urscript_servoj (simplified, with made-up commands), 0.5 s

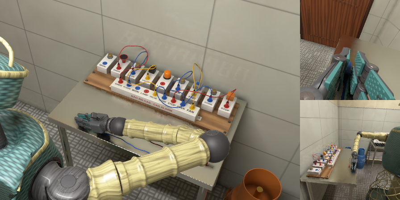R joints 88 41 61 124 33 -6 36, 531 110 879, -2 95 -32, 100 2 0, 13. Torso joints 650. Base. Camera -319 -665 2198, 62 30 -72, 47 -88 4
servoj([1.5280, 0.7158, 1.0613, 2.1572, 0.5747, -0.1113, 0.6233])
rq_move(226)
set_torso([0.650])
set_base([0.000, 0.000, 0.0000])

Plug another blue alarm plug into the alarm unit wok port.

servoj([1.7262, 0.7056, 0.9473, 2.1875, 0.5459, -0.1519, 0.7122])
rq_move(241)
set_torso([0.649])
set_base([0.000, 0.000, -0.0004])
